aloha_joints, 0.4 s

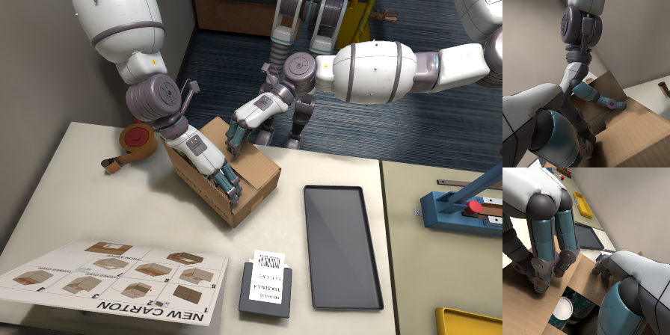R joints 118 27 -140 84 -25 19 120, 764 -79 125, 1 1 -100, 41 91 1, 119, tips 21 -38 137, 30 148 141, 6 152 140. L joints 82 39 -99 116 -10 -55 91, 674 -43 149, 48 -22 -85, -77 36 -53, 0, tips 21 -55 151, 31 -67 155, 6 -65 154. Torso joints 535. Base. Camera 1032 104 784, -44 -12 -89, -33 95 3
[1.426, 0.676, -1.736, 2.020, -0.171, -0.956, 1.585, 0.00, 0.021, -0.055, 0.151, 0.031, -0.067, 0.155, 0.006, -0.065, 0.154, 2.053, 0.475, -2.435, 1.466, -0.435, 0.330, 2.090, 1.00, 0.021, -0.038, 0.137, 0.030, 0.148, 0.141, 0.006, 0.152, 0.140, 0.535, 0.000, 0.000, 0.000]

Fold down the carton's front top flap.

[1.425, 0.677, -1.738, 2.019, -0.168, -0.953, 1.584, 0.00, 0.022, -0.057, 0.150, 0.030, -0.061, 0.153, 0.006, -0.064, 0.153, 2.112, 0.547, -2.303, 1.462, -0.586, 0.552, 2.283, 1.00, 0.021, -0.035, 0.140, 0.030, 0.150, 0.139, 0.006, 0.151, 0.140, 0.534, 0.000, 0.000, 0.000]
